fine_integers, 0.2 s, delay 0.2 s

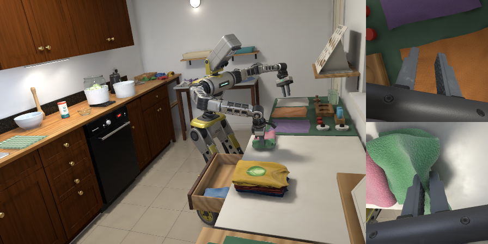R 521 -231 847, -8 29 -96, 37 -88 -29, 9. L 389 357 966, 31 -29 -90, -94 6 -34, 24. Base. Camera 1284 -1514 1501, -70 64 -31, 70 70 -14
52110,-23086,84732,-27886,-5498,283,878,38905,35720,96557,-20161,22621,-6770,2374,0,0,0

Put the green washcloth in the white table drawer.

51789,-22250,87174,-28092,-5608,297,415,38911,35730,96541,-20162,22621,-6771,2374,-1,0,-2
